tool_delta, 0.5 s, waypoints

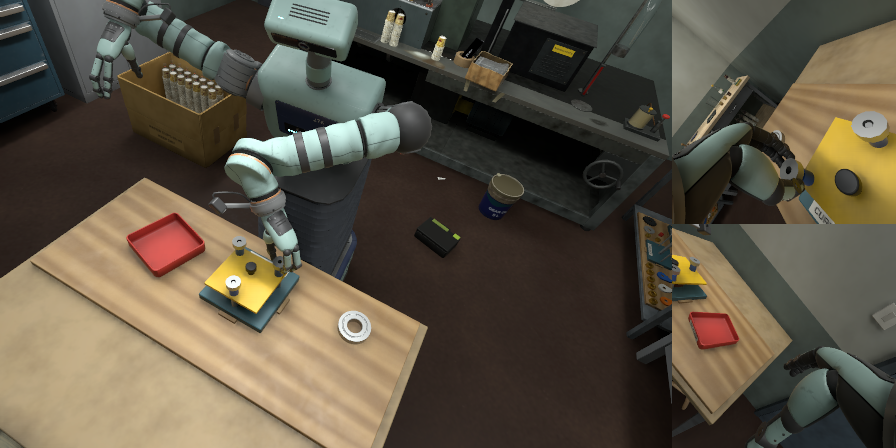R -379 476 757, 0 100 0, -36 0 -93, 81, tips 13 -10 103, 18 89 104, 3 90 105. L -12 622 442, 0 100 1, -74 0 67, 21, tips 13 -22 104, 20 -56 105, 6 -56 105. Base. Camera 740, 12 74 66, 99 -16 0

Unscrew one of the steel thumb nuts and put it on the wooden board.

R501500500500500500500 L499482472501501512485t500490498i499504499m500505498 B500500500
